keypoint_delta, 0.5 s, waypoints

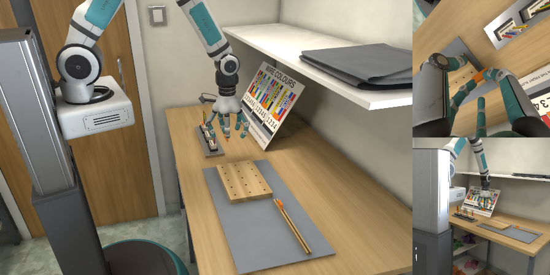R 59 488 933, 1 100 -1, 98 -1 20, 94, tips 0 -54 147, 17 -5 147, 33 45 147, -32 45 146, -17 -5 147. Base. Camera 630, -2 48 88, 100 4 0

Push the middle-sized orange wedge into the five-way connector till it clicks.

R451481612503499502494500500t500500500i493501497m499500500r500500500l508501496
